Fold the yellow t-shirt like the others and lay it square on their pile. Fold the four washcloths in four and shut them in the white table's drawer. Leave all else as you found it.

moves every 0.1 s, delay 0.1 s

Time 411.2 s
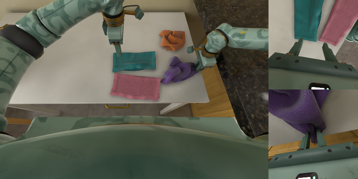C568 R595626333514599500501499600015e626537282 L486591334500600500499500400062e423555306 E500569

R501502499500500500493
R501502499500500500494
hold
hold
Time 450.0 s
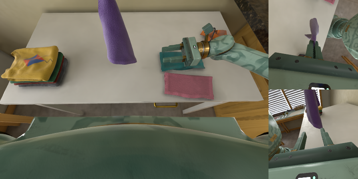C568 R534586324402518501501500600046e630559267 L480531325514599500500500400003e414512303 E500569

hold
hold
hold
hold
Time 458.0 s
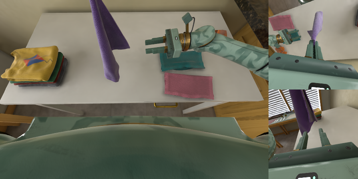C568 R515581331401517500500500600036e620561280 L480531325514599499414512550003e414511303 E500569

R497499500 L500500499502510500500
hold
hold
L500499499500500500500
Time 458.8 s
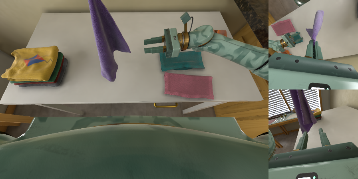C568 R514581331401517500501500600036e620561280 L480531325514599500419511558003e414510303 E500569

hold
hold
hold
hold
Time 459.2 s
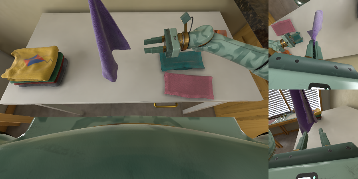C568 R514581331401517500501500600036e620561280 L480531325514599500419511558003e414510303 E500569

hold
hold
hold
hold
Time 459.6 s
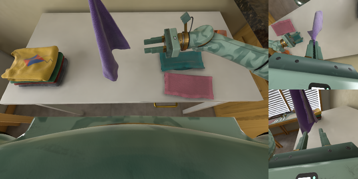C568 R514581331401517500501500600036e620561280 L480531325514599500419511558003e414510303 E500569

hold
hold
hold
hold
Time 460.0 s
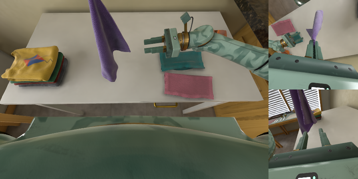C568 R514581331401517500501500600036e620561280 L480531325514599500419511558003e414510303 E500569

hold
hold
hold
hold
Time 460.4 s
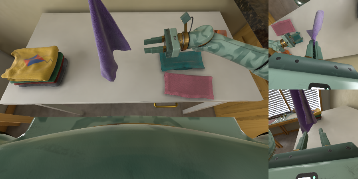C568 R514581331401517500501500600036e620561280 L480531325514599500419511558003e414510303 E500569

hold
hold
hold
hold
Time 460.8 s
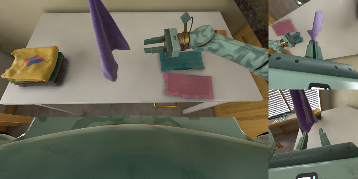C568 R514581331401517500501500600036e620561280 L480531325514599500419511558003e414510303 E500569

hold
hold
R497496497500501498508
R495492495500502496500
R492489492500504493500
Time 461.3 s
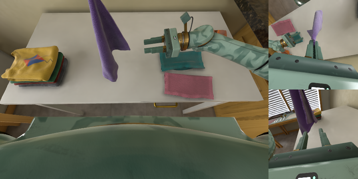C568 R513580330402519501501500600044e620559281 L480531325514599500419511558003e414510303 E500569

R489488490500505491500
R485489491499506490500
R483492493499506489500
R481496496500505491500
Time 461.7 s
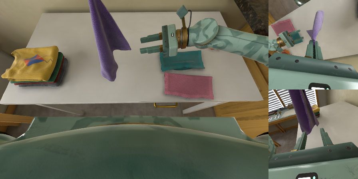C568 R508576327406532509509500600044e621546286 L480531325513599500419511558003e414510303 E500569

R479501498500504495500
R479506500499502498500
R480508502
R485508503
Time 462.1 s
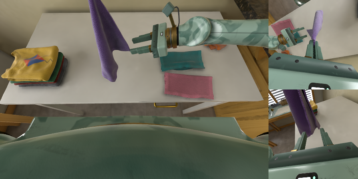C568 R499577326408538513514500599044e614539294 L480531325513599500419511558003e414510303 E500569

R490506502
hold
R499500500
hold
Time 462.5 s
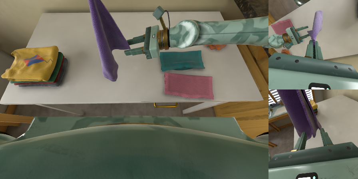C568 R495579327408538512514500599044e611539296 L480531325514599500419511558003e414510303 E500569

R500500500
hold
hold
hold
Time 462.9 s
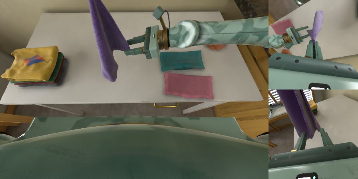C568 R495579327408538513514500599044e611539296 L480531325514599500419511558003e414510303 E500569

hold
hold
hold
hold
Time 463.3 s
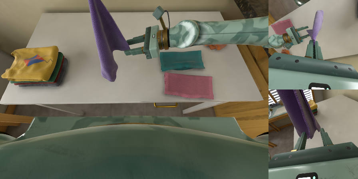C568 R495579327408538513514500599044e611539296 L480531325514599500419511558003e414510303 E500569

hold
hold
hold
hold
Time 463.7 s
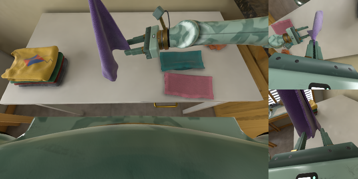C568 R495579327408538513514500599044e611539296 L480531325514599500419511558003e414510303 E500569

hold
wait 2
R500499499500500500460
R500499499500500500460
R500499500500500500470
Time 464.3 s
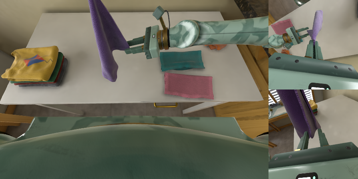C568 R495579327408538513514500599003e611539296 L480531325514599500419511558003e414510303 E500569

R500500500
hold
hold
hold
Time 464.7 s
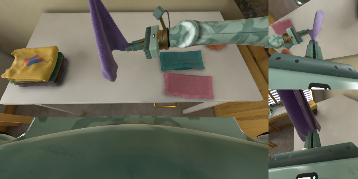C568 R495579327408538513514500599003e611539296 L480531325514599500419511558003e414510303 E500569

hold
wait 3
R502498498500500497500 L499501499499496500500e497495498
R505497497500499495500 L499504499499492500500e496492495
R507496497500499493500 L498505498499487501500
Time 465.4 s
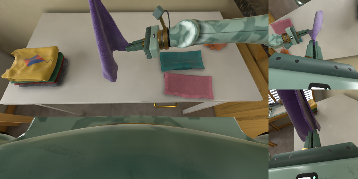C568 R496579327410541512513500599003e611536296 L480533326513599500416512553003e413509302 E500569

R509497496500499491500 L498507497498484501500
R510495496500499489500 L498507497498482501500
R510495496499499489500 L498508497498482501500
R510495496499499490500e494469499 L498507497498482501500
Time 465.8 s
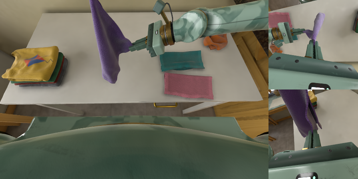C568 R501578326416554511512498599003e610522296 L479536325512599500405511530003e411508301 E500569

R511495495499499490500e496472497 L498507496498482501500
R511495496499499490500e497475496 L497507496498482501500
R510494495499499490500e495478496 L497506496498482501500
R510494495500499490500 L497507496498482501500
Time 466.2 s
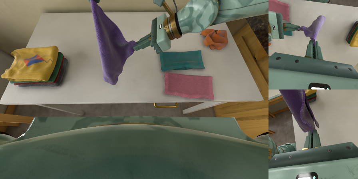C568 R505575324425565509510499599003e608511294 L478539323510599500401510503003e409506299 E500569

R511494496500499490500 L497507496498482501500
R511494496499499490500 L497508495498482501500
R511494495499499490500 L497508495499482502500
R511494494499499489500 L497507495499482502500
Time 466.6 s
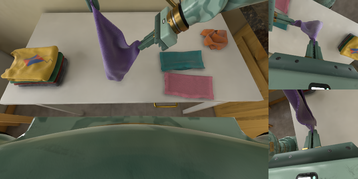C568 R510572322435576507509498600003e607503292 L477542321509600500403508476003e407504297 E500569

R511493495500498489500 L497507495499482501500
R511493495500498490500 L497507495499482501500
R510493495499499490500 L497508495498482501500
R510493494499499490500 L497509495498481501500
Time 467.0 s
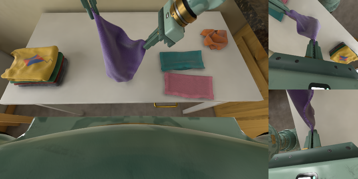C568 R514570320447585506507498600003e605496289 L476546319507600500413506451003e406503296 E500569

R510493494499499490500 L496509494499482501500e496501498
R510492494499499490500 L497509494500482501500
R510492494499499490500 L497509494499482501500
R510492494500499490500 L497508495499482501500
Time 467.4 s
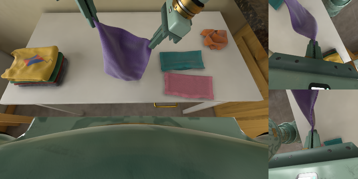C568 R519567317460592504505498600003e602490287 L474550317505600500430504429003e404502295 E500569

R510492494500499490500 L497508495499482502500
R509492494499499490500 L497508494499482502500
R508493494499499490500 L498507494500482501500
R507493495499499490500e492494500 L498507495500482501500
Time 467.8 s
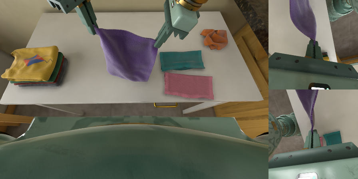C568 R523564315474596502504498600003e598484285 L473553315503600500452502413003e404500293 E500569

R507493495500499490500e492495500 L498507495500482501500
R508493495500499490500 L498506495500482501500
R508492495499498490500e490493499 L498506495500482501500
R507492495499498490500e491497502 L498505495500482501500
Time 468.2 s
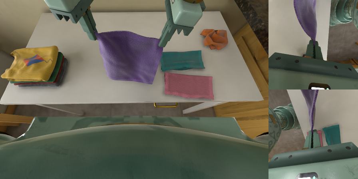C568 R526560313488599501502499600003e594481284 L472557313502600500477501403003e403498292 E500569

R506494495499499490500 L499505496499483501500
R504495496500499492500 L499504496499486501500
R503496498500500495500 L499502497500490501500
R502497498500500497500
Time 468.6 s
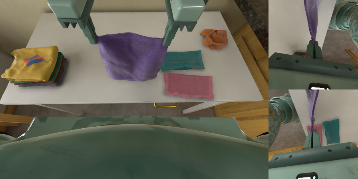C568 R528558311500600501501499600003e591479284 L472558312500600500498500400003e404496291 E500569

R501499499 L500500499500499500500
hold
hold
hold
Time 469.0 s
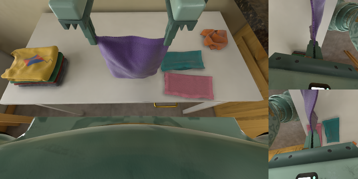C568 R528558311501600500501500600003e590478284 L472559312500600500499500400003e404496291 E500569

hold
hold
hold
R501500509 L500499509
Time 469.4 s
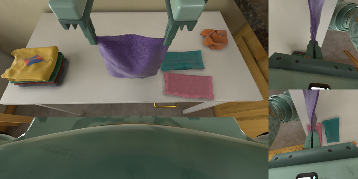C568 R528558311501600500501500600003e590478284 L472559312500600500499500400003e404496291 E500569

R502501520 L500499520
R502502532 L500501532500499500500
R502501540500500501500 L500501539
R501501543500500501500 L500501541
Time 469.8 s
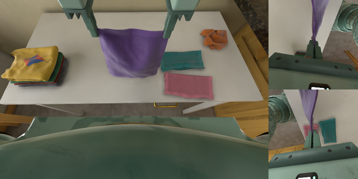C568 R529559324500600500501500600003e588482288 L472559324500600499499499400003e407499295 E500569

R501502543 L501501542
R501502543 L500501543
R500501543 L500502543
R500501543 L501502542
